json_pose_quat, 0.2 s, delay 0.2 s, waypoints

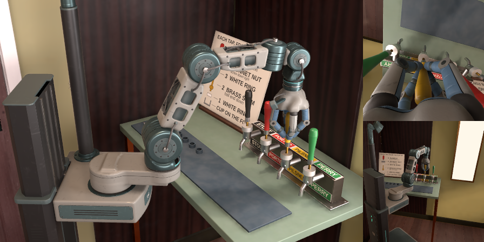R 622 104 205, 0 0 -100, -6 100 0, 11, tips 0 -15 156, 15 0 156, 0 15 156, -15 0 156. Base. Camera 382 -1356 1011, -6 88 -46, 100 6 -2
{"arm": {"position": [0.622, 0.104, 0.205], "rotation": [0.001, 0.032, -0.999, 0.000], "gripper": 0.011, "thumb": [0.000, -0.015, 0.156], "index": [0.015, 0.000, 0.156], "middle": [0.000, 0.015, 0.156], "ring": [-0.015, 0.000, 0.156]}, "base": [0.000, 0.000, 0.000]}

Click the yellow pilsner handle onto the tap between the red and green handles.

{"arm": {"position": [0.622, 0.104, 0.196], "rotation": [-0.001, 0.031, -1.000, -0.001], "gripper": 0.000, "thumb": [0.000, 0.003, 0.146], "index": [-0.011, 0.000, 0.139], "middle": [0.000, -0.013, 0.138], "ring": [0.012, 0.000, 0.139]}}
